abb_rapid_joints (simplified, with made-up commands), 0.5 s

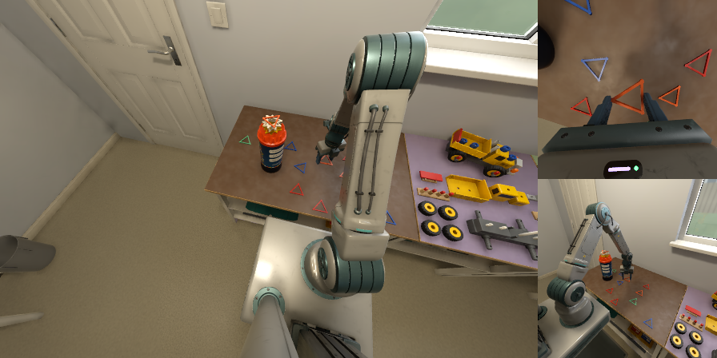R joints -14 39 -13 114 17 28 -41, 521 32 851, 0 0 -100, 50 -86 0, 56. Torso joints 545. Base. Camera -13 166 1538, 47 12 -87, 24 -97 0
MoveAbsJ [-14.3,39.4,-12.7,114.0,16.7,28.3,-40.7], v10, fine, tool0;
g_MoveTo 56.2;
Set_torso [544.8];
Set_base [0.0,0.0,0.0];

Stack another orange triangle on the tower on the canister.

MoveAbsJ [-24.6,27.2,-18.5,111.9,12.1,42.6,-32.2], v300, fine, tool0;
g_MoveTo 46.4;
